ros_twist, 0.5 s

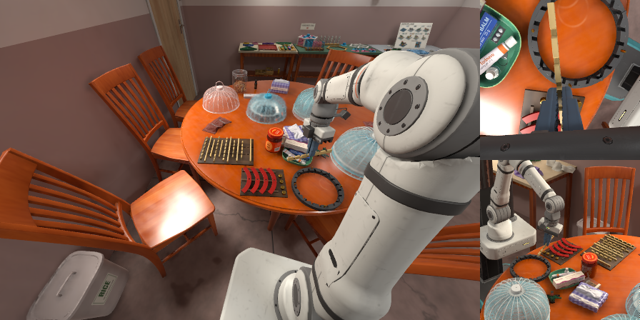R 503 24 164, -14 -8 -99, -86 -49 16, 5. Camera 1 171 597, 66 18 -73, 26 -96 0

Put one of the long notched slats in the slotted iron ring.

twist: {linear: {x: -0.045, y: -0.117, z: -0.157}, angular: {x: -0.02, y: 0.07, z: -0.55}}
gripper: {position: 0.000}
